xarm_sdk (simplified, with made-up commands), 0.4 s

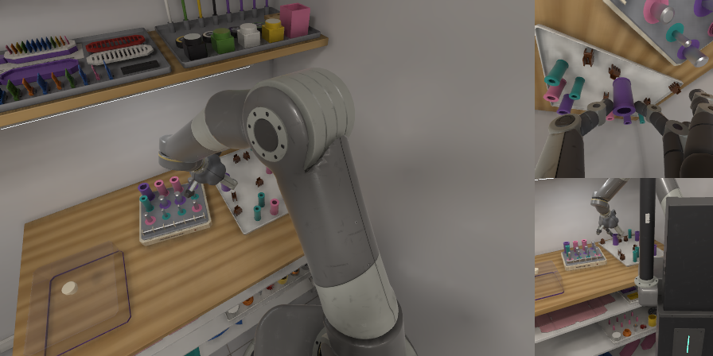R 574 324 138, 46 -21 -86, 57 81 11, 33, tips 0 -30 176, 30 111 168, 0 27 178, -30 113 167. Base. Camera 18 159 779, 66 2 -75, 3 -100 0
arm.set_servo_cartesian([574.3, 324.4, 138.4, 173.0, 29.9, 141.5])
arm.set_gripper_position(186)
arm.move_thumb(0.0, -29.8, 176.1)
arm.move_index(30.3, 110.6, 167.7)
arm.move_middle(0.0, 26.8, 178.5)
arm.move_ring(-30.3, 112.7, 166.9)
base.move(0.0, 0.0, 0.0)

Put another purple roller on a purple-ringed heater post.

arm.set_servo_cartesian([553.0, 416.3, 150.6, 173.2, 29.9, 145.2])
arm.set_gripper_position(102)
arm.move_thumb(0.0, -26.6, 175.4)
arm.move_index(30.3, 111.0, 167.9)
arm.move_middle(0.0, 21.4, 177.3)
arm.move_ring(-30.3, 114.7, 164.9)
